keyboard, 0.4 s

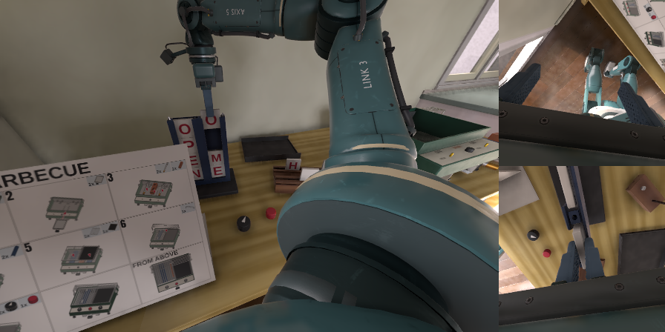R -114 156 482, 0 100 -1, -22 1 97, 10. L -399 83 -128, -1 100 0, 64 1 77, 110. Base. Head -50 36. Camera 1192, 0 59 81, 100 0 0

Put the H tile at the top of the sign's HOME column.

R> r2 z15
